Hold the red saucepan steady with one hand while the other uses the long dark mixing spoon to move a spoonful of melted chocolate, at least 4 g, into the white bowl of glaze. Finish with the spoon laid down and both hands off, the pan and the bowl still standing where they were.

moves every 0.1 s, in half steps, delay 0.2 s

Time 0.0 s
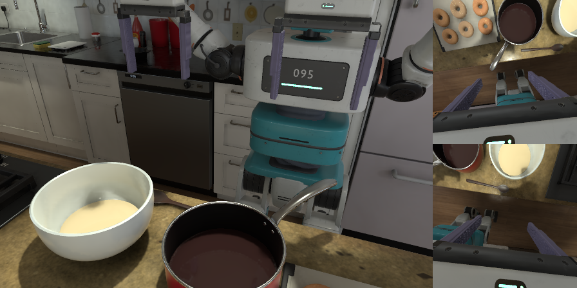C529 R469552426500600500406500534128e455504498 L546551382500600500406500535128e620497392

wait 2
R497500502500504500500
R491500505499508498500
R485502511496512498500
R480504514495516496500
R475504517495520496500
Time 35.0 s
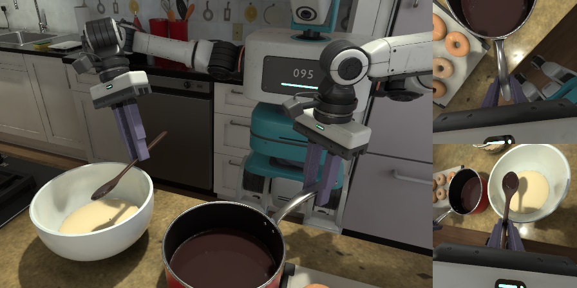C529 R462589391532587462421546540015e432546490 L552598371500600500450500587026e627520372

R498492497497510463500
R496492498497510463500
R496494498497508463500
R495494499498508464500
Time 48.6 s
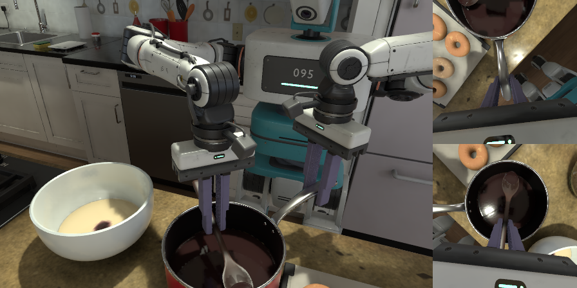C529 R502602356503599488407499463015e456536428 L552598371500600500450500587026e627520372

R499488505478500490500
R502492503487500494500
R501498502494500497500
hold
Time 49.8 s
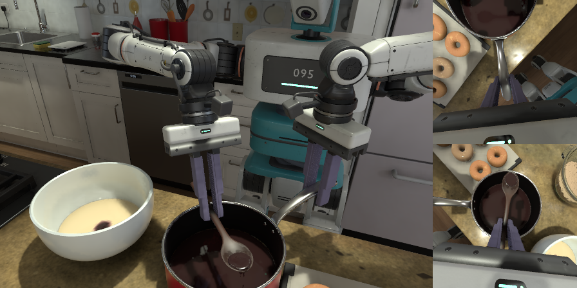C529 R501599358512594467407499464015e446538439 L552598371500600500450500587026e627520372

R490470522
R483462531501502502500
R473468537501510502500
R461478541500516500500
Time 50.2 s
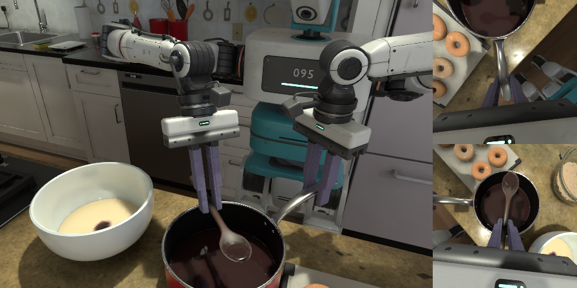C529 R500594361512594467407499464015e444536443 L552598371500600500450500587026e627520372

R453490543500520500500
R449496543502524499500
R448500541502526499500
R447500540501526502500
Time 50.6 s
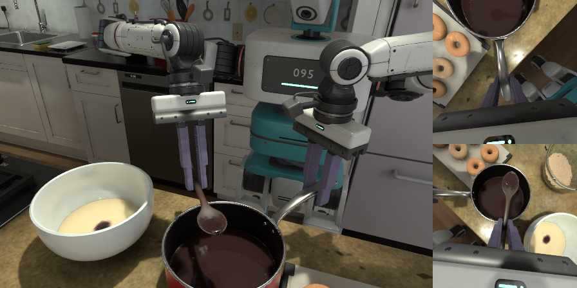C529 R491589370507594465403499476015e439537454 L552598371500600500450500587026e627520372

R447500540501526502500
R448500539502526499500
R448500534500526500500
R447500533501526502500e489504545
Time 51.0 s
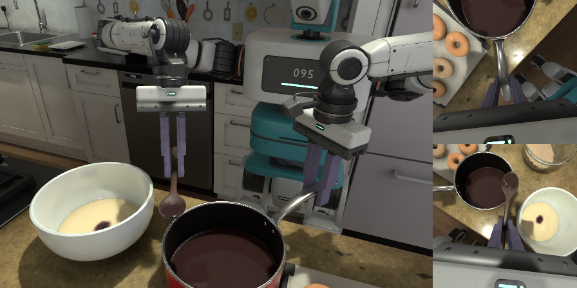C529 R479589379500594465400499496015e435539464 L552598371500600500450500587026e627520372

R447500533501526502500
R449500532502526499500
R454500529500524496500
R462500522500522493500
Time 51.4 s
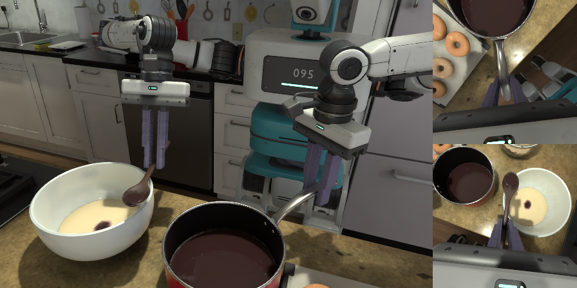C529 R468589387493594466401499516015e433541474 L552598371500600500450500587026e627520372

R477500513500518484500
R491500505499514475500
R500498500497510467500
R506498499498508464500
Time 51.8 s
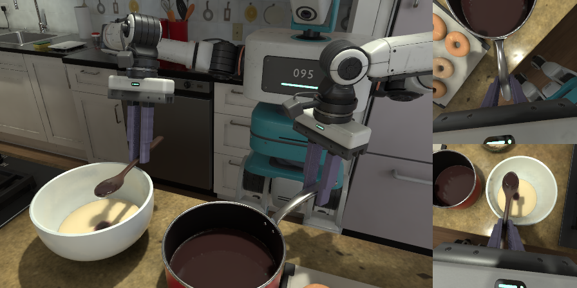C529 R461589391497594467405508531015e432544480 L552598371500600500450500587026e627520372

R506498499497508463500
R505496497497510463500
R503494498497510463500
R502494496498508464500
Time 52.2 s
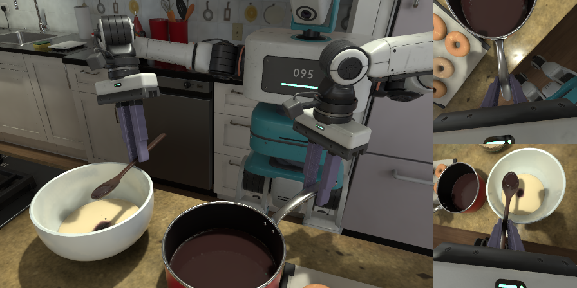C529 R462589391521591464413534537015e431549486 L552598371500600500450500587026e627520372

R502494496498508464500
R501494497497510463500
R498494497497510463500
R496494498498510464500
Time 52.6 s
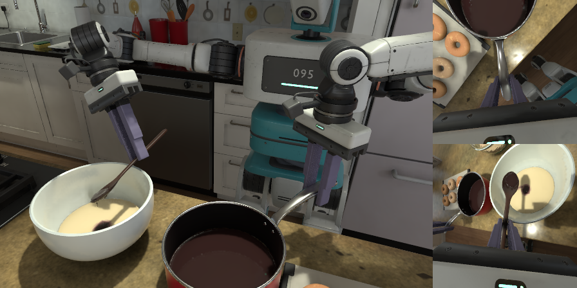C529 R463588390542582461429557542015e431552490 L552598371500600500450500587026e627520372

R496494498498510464500
R495494499497510463500
R494494497497508463500
R492494498498508464500
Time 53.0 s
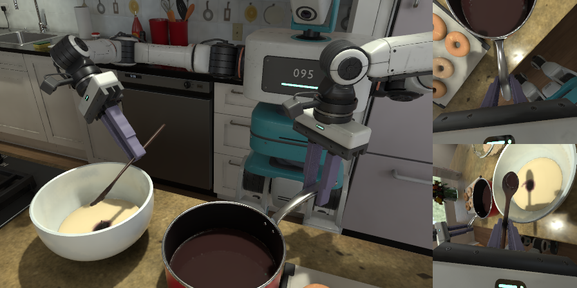C529 R462586389560566455451575545015e432555493 L552598371500600500450500587026e627520372

R492492498498510464500
R490492499497510463500
R487494498497510463500
R487496498497508467500
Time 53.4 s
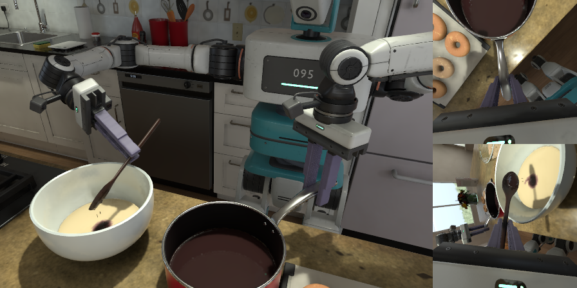C529 R460585389573546450477586546015e432557495 L552598371500600500450500587026e627520372

R492498498498506476500
R496498500498504485500e500514500 Le500500500
R497498499501502490500e501522502 Le500500500
R498500501501502490500e503522501
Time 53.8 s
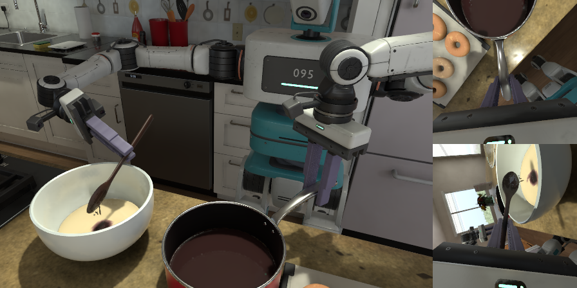C529 R458584388578528445499589545015e432559496 L552598371500600500450500587026e627520372

R497500499498502489500
R496498500497502490500
R496500500499502491500
R495500499500502488500
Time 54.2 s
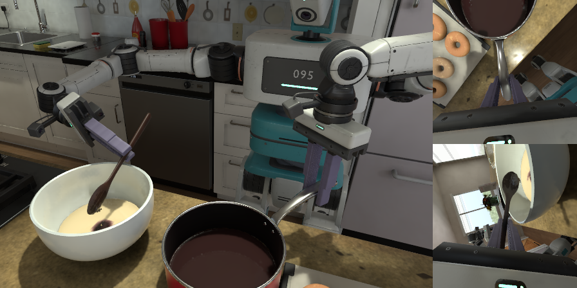C529 R457583388579522443507589544015e432564496 L552598371500600500450500587026e627521372

R492498498499504482500
R488498500498506476500
R487500501498506476500
R489500502498506480500
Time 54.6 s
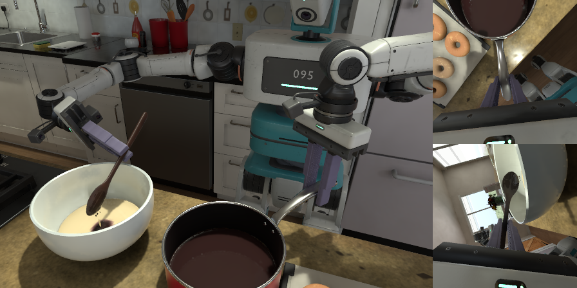C529 R456583388580513441518588544015e433572496 L552598371500600500450500587026e627521372

R496498500498504489500
R497498499500500496500
hold
R500500500
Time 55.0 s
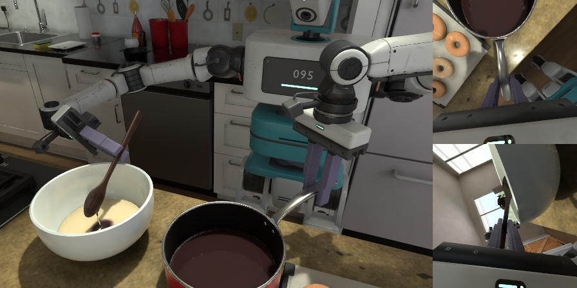C529 R454583388579503439530586542015e434578497 L552598371500600500450500587026e627521372

hold
hold
hold
hold
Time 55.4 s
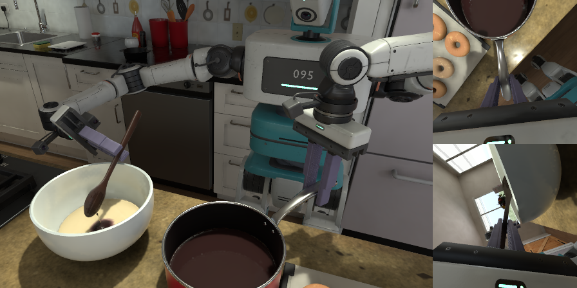C529 R454583388579503439530586542015e434578497 L552598371500600500450500587026e627521372

hold
R507500500501496513500e502504496 L500500500500500500534
R514502501503492529500e500504488
R522502501503486549500e496498477
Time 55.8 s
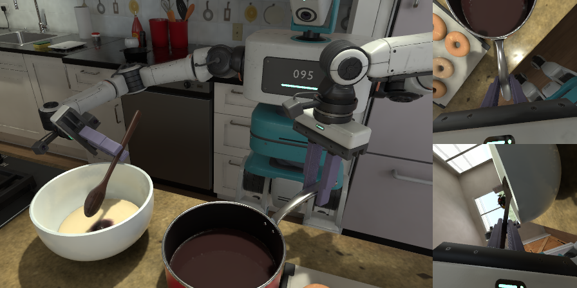C529 R454583388579504439528586543015e435578496 L552598371500600500450500587026e627521372

R527502503504480567500e490486467
R525504504506476579500
R520508507507476584500
R514508508505476585500 L500496500
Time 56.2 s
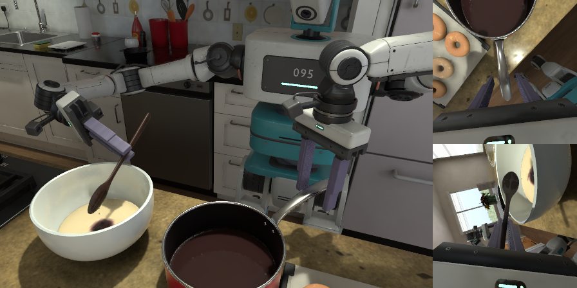C529 R459584389578538450486588546015e433576489 L552598371500600500450500587060e627521372

R508506507505474585500e494472434 L500488500
R501504506505476585500e498472432 L502470499
R498502504507480581500 L505450501
R501500502508496567500e503466441 L516436512
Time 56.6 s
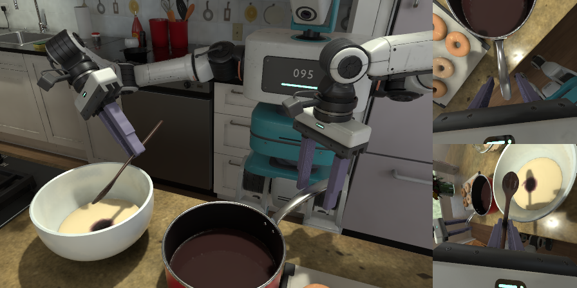C529 R462585391546582465429557541015e432570476 L552596371500600500451500587060e627519373

R509498499510518550500e503454457 L530430520e532470523
R521498500510542529500e504452463 L549432529e548470528
R531500498507560512500e507450459 L562440536
R535502496507568505500e511444459 L568446537e535490517
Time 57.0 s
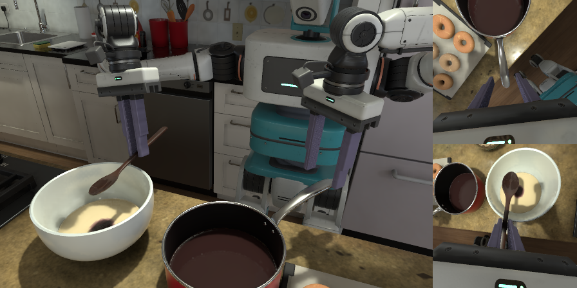C529 R463585391502596472413516548015e433561464 L557582374500600500450500587060e634513378

R536502498506572503500e518432455 L562450536e557492527
R538502499506572503500e524426454 L551462528
R539500500506572503500e531420454 L534474520
R537500500506574503500e539418455 L514488508
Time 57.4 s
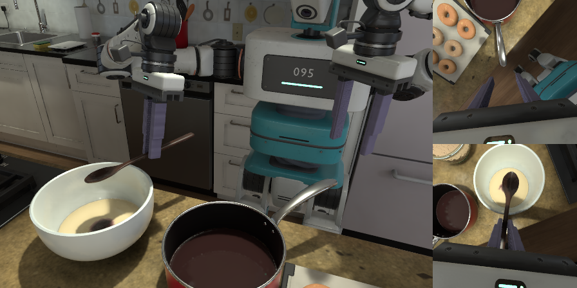C529 R471586391484597481448508585015e436547454 L571570382499600500450500587060e647511383

R538504501506574503500e547418457 L504498502
R540504502506572503500e553420460
R540506502506570503500e557428463
R538524499505558504500e552446466
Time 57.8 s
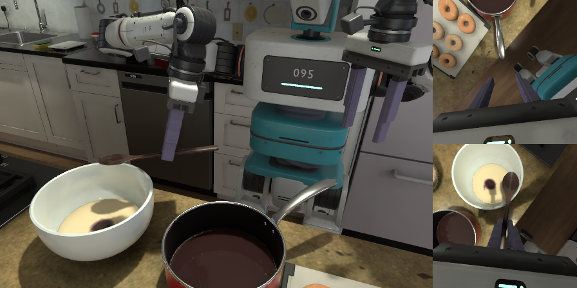C529 R479586391475597498500502600015e446529445 L574568384500600500450500587060e648511384

R534548494502542503500e544468468
R528574493501522502500e528500465
R524592493500508500500e512526465
R518596495499502498500e503538468
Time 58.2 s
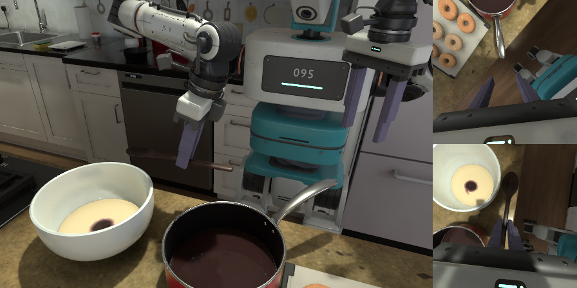C529 R487594390473596512539499592015e456522437 L574568384500600500450500587060e648511384

R510590497e499538475
R503574498
R500558500
R500538500
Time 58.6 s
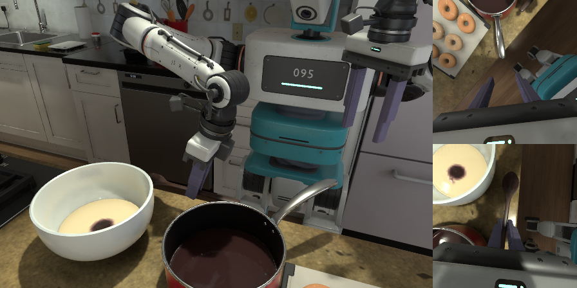C529 R490614389474596513540499592015e456530431 L574568384500600500450500587060e648511384

R500524500
R500514500
R500508500
hold
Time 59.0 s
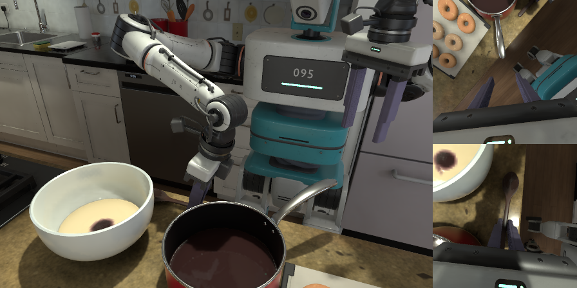C529 R490622389474596512540499592015e456533430 L574568384500600500450500587060e648511384

hold
hold
R500500500
hold
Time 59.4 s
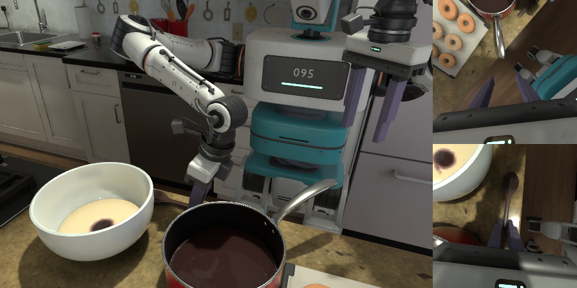C529 R490622389474596512540499592015e456533430 L574568384500600500450500587060e648511384

hold
hold
R500500500500500500519
hold
